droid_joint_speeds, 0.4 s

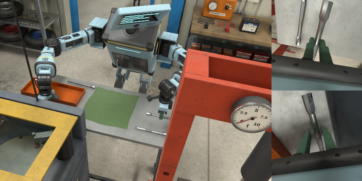R joints 121 41 -94 68 86 -78 -60, 669 -340 16, 17 -1 -99, 98 -5 17, 30. L joints 130 52 -93 92 95 -94 -45, 554 321 91, 0 0 -100, -100 -8 0, 14. Torso joints 335. Base. Camera 1514 352 1072, -74 -15 -65, -26 96 8

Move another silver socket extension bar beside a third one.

[0.00, 0.00, 0.00, 0.01, 0.00, 0.00, 0.00, 0.73, 0.00, 0.01, 0.00, -0.01, 0.00, 0.00, -0.06, 1.00, 0.000, 0.000, 0.000, 0.000]
